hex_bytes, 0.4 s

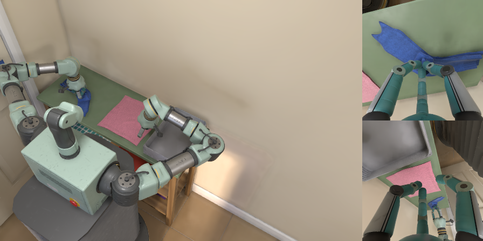R -86 1223 886, -20 95 24, -97 -17 -15, 24, tips 0 -10 147, 34 20 147, -9 5 146. L -459 1336 1171, -1 99 11, -98 -3 20, 2, tips 0 8 147, 8 -5 148, -7 -6 147. Base. Camera 1388, 6 79 61, 100 -7 0

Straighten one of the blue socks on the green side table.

800800800800800800D628008008008008008008008008006C88A48B67E77CF76CFFF800800800800800800800800800800800800
